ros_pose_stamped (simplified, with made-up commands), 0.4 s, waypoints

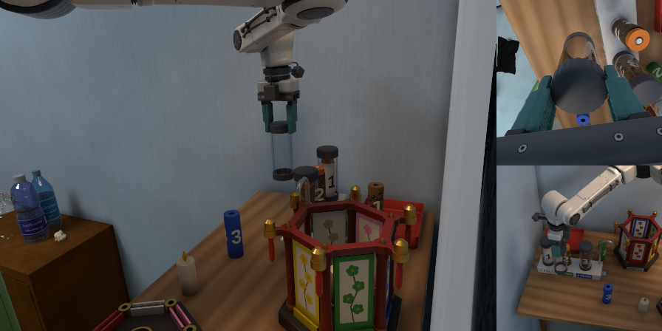R 498 532 264, 0 0 -100, 96 -28 0, 56. Base. Camera 701 -395 490, -29 90 -32, 96 28 -9
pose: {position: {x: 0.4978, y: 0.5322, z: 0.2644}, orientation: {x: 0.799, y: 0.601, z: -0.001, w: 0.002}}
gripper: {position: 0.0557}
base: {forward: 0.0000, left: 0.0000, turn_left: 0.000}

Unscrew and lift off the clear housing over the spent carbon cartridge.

pose: {position: {x: 0.4877, y: 0.5347, z: 0.1697}, orientation: {x: 0.799, y: 0.601, z: 0.000, w: 0.001}}
gripper: {position: 0.0462}
